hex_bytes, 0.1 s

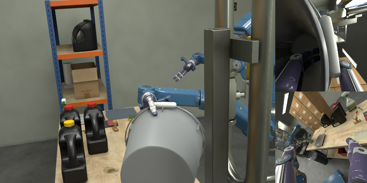R 268 408 1908, -61 26 -75, -46 66 60, 126, tips 0 -75 146, 12 74 147, -12 74 147. L 37 333 913, 10 3 -99, -24 -97 -5, 0, tips 0 8 144, 12 -10 146, -12 -8 145. Camera 761, -2 26 96, 100 7 0

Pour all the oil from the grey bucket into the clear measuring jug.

8008008008008008000008008008008008008008008008008168027D97E781A7F6FFF800800800800800800800800800
